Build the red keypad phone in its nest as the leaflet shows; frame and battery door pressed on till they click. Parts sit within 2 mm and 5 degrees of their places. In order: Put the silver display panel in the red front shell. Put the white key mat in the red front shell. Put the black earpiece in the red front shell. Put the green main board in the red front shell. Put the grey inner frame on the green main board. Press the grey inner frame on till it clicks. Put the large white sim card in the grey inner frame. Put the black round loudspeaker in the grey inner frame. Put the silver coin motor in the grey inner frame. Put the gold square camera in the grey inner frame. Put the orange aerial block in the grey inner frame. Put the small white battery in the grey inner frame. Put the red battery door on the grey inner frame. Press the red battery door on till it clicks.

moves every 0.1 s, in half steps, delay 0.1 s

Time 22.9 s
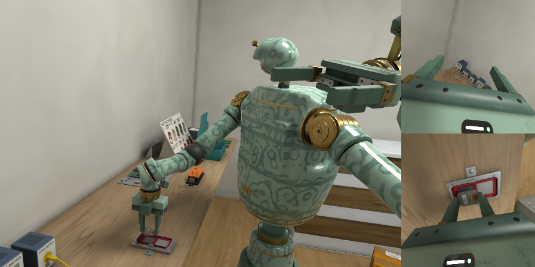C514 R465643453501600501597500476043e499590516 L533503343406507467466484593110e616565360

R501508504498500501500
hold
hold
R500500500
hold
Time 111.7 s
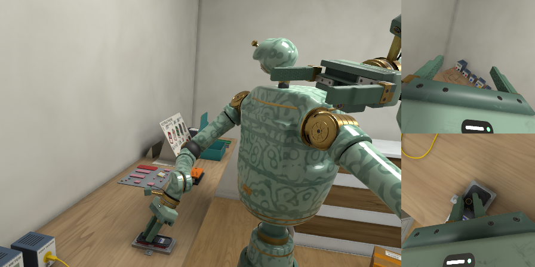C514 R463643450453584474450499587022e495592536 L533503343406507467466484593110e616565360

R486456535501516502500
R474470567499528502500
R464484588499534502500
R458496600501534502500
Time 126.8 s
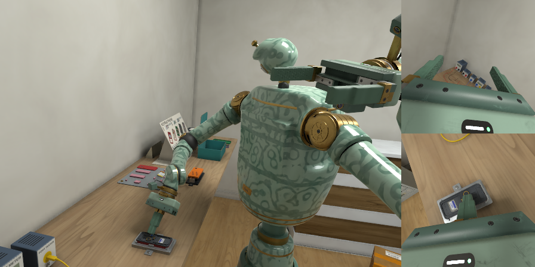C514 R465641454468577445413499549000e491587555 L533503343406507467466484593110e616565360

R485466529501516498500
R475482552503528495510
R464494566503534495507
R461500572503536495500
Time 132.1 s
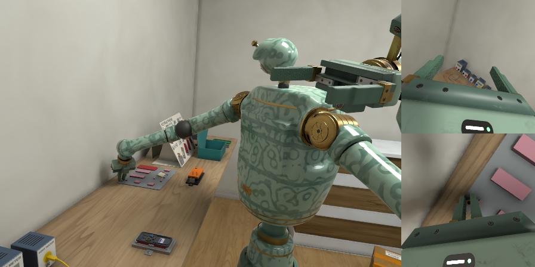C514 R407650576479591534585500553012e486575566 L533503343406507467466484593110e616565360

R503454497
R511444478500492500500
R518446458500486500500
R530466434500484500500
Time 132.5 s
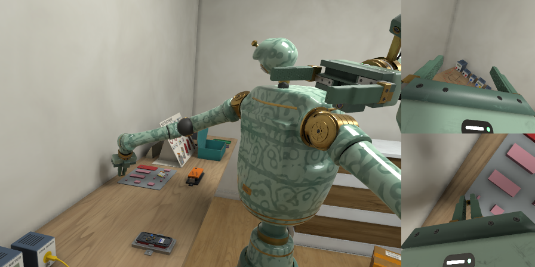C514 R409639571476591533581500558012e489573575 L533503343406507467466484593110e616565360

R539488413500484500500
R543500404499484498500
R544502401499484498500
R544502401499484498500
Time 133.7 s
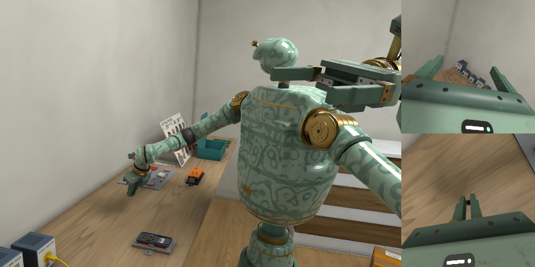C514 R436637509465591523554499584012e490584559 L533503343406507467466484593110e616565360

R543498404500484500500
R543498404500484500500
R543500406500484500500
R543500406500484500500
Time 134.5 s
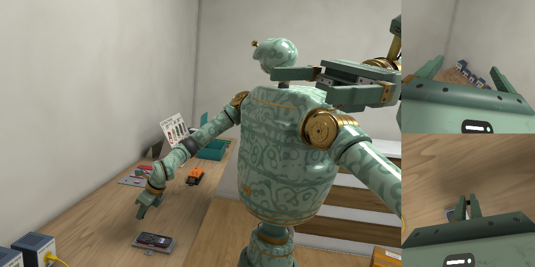C514 R455638466461591515532498595012e493588528 L533503343406507467466484593110e616565360

R537504420500484500500
R523518453
R508532485498496501500
R500524500
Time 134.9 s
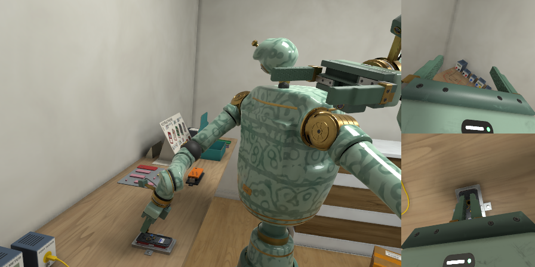C514 R460642454460591512525498597012e496588518 L533503343406507467466484593110e616565360

R499508502
hold
hold
hold
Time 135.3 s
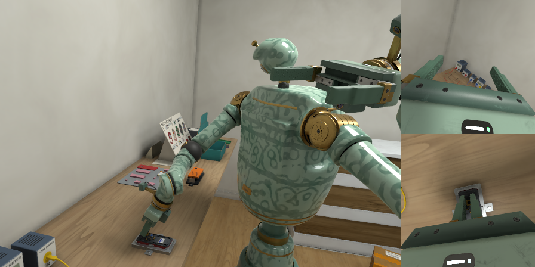C514 R460643455460591512525498597012e496588519 L533503343406507467466484593110e616565360

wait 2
R497506503499500498500
R491512505499502496500
R491510505497502497500
R494504502497500497500
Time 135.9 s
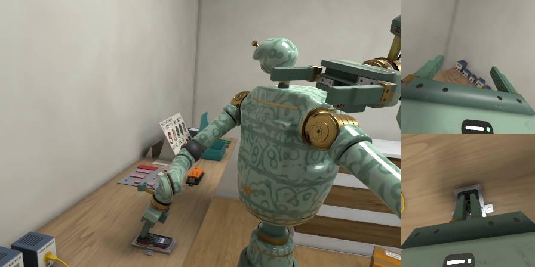C514 R458645455462592512526499597012e496588519 L533503343406507467466484593110e616565360

R498504501
R500506500
R501506502
hold
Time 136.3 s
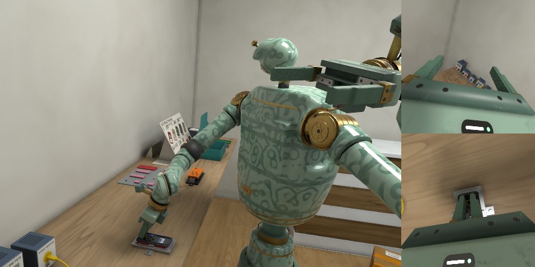C514 R458645455462592510525499597012e496588519 L533503343406507467466484593110e616565360

hold
R500504500
hold
R502504499
R502504501
R503504503
R501504504
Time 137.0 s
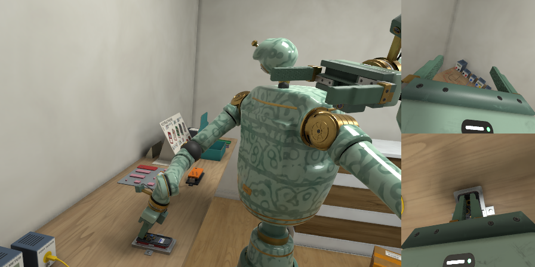C514 R458645455462592510525500597012e496588519 L533503343406507467466484593110e616565360

hold
R499504502
R501504502
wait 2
R500504500
hold
R502504499
R502504501
R503504503
R501504504
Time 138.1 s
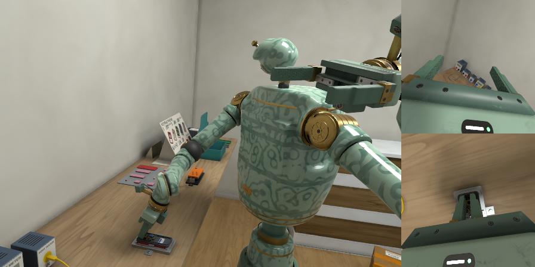C514 R458645455462592510525500597012e496588519 L533503343406507467466484593110e616565360

hold
R499504502
hold
R501504502
hold
hold
hold
R500500500
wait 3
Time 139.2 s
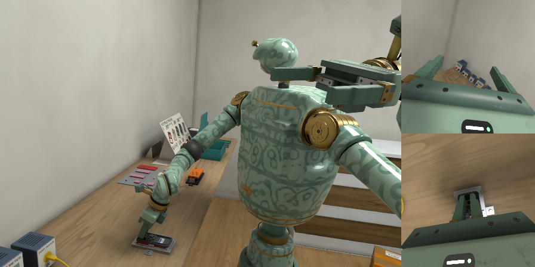C514 R458645455463592510525499597012e496588519 L533503343406507467466484593110e616565360

R501500502500500500507
hold
hold
hold
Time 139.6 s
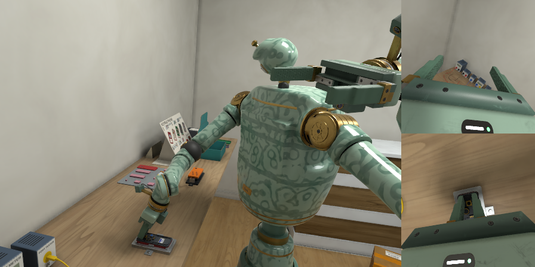C514 R458645455463592511525499597019e496588519 L533503343406507467466484593110e616565360

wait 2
R500480500500502500500
R500462506500506500503
R499462535500516500500
R498474569501528502500
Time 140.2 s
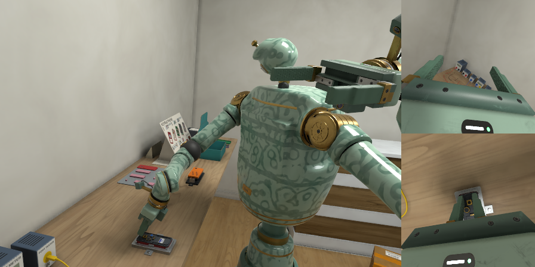C514 R458640457463592512529500596022e494588522 L533503343406507467466484593110e616565360

R498488594502534501500
R497498606502536501505
R498502610503536503500
R498500610505536503503
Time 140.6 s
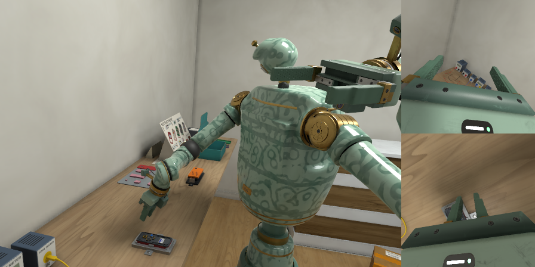C514 R457638477465591521552500586027e495592537 L533503343406507467466484593110e616565360

R498500610504536501500
R498502610504538501503
R498502610502538501500
R498502610502536501500
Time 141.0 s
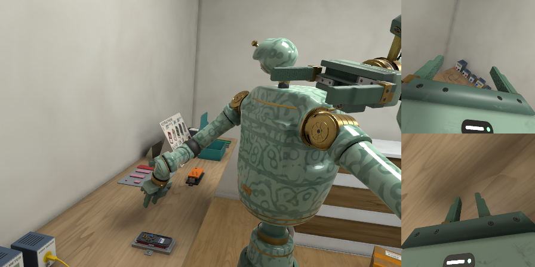C514 R457638501471590532573499568033e496593554 L533503343406507467466484593110e616565360

R498502610504536501500
R500500610504536501504
R500500610504536499500
R500502608504536499500
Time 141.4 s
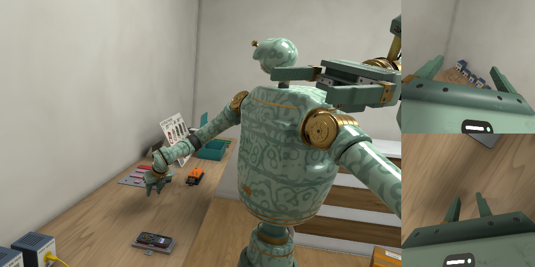C514 R457638525480589540589499546037e498589570 L533503343406507467467484593110e616565360

R499500606502536501500
R501500605502536501503
R501500605504534499500e522476558
R499500606504534499500
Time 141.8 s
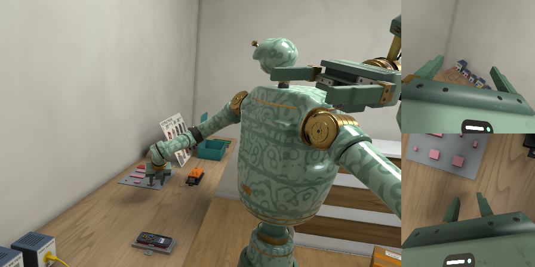C514 R457638548491588546598499521040e502583585 L533503343406507467466484593110e616565360

R501500605504536499500
R501500605504536499500
R501498605504534499500
R501498603504534499503
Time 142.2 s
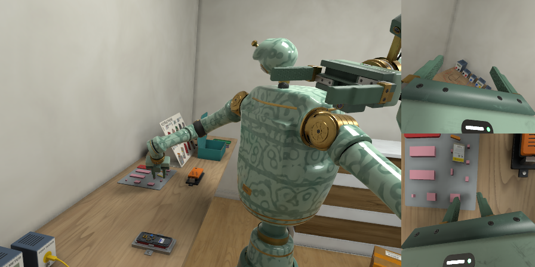C514 R457638572504587549600498494040e506576595 L533503343406507467466484593110e616565360

R501500603504536501500
R501500603504534501500
R501498603504534499500
R500500599502534499500
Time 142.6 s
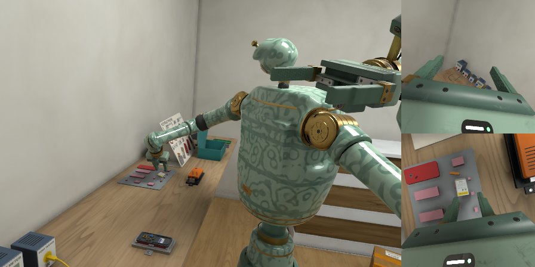C514 R457638595517586548595499468043e509570601 L533503343406507467466484593110e616565360

R501510589502534501500
R501520572504530501500
R502530539504518499500
R501534510502508499500
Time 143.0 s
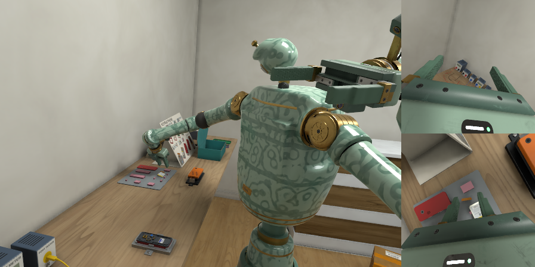C514 R457640611528585544585499447043e509570601 L533503343406507467466484593110e616565360

R499524498
hold
hold
hold
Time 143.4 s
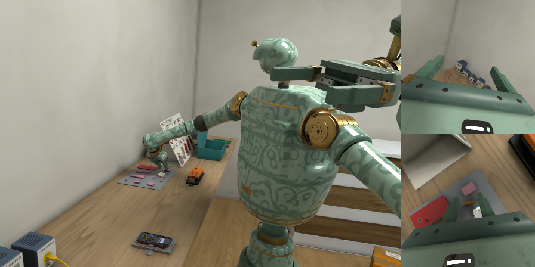C514 R457645613530585544583500444043e508573598 L533503343406507467466484593110e616565360

hold
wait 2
R498506499500498500500
R496514499
R496516499
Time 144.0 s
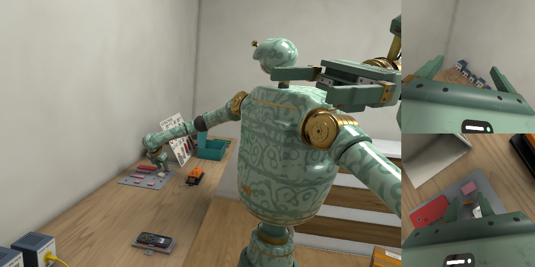C514 R457647613530585544584500445043e507574597 L533503343406507467466484593110e616565360

R498514499
hold
hold
R500498500501500502484
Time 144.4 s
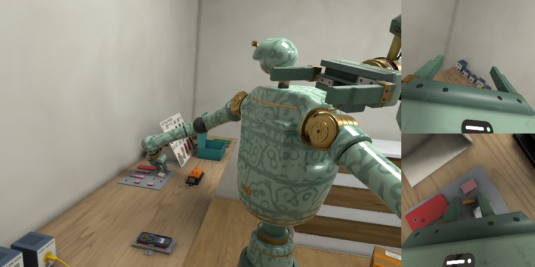C514 R457648613530585544584500445043e507575596 L533503343406507467466484593110e616565360

hold
hold
hold
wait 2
R501478502500498500500
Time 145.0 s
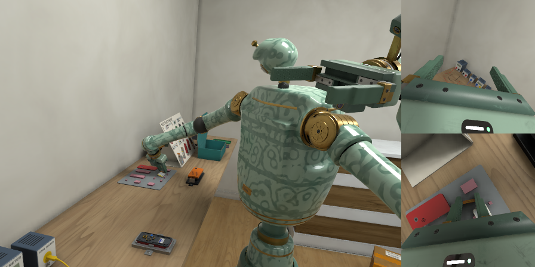C514 R457648613529585544584500445030e507575597 L533503343406507467466484593110e616565360

R499456498500494500500
R501444481498484501500
R502446460499474498500e514476523
R502466431499468498500
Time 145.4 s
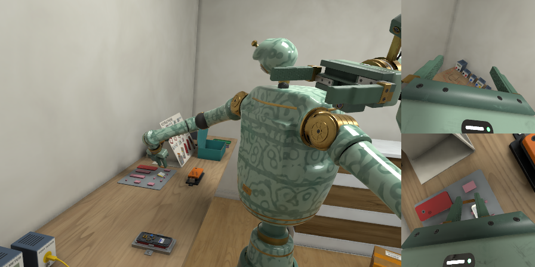C514 R456638608523585547590501456030e510569602 L533503343406507467466484593110e616565360

R502490406500466500500
R501500396500464500500
R501500394499464498500
R501500394500466500500
